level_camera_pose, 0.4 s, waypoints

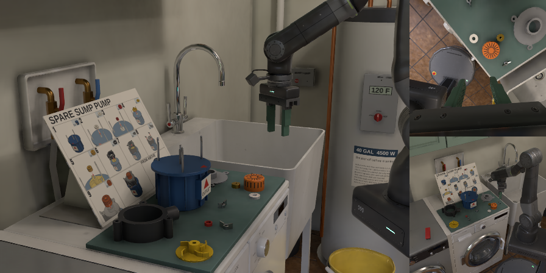R 197 341 1303, 1 100 0, -55 0 83, 46. Camera 530, 0 27 96, 100 1 0
R549585576501600500445500583046

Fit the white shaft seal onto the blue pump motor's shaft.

R533618563500600500430500572046
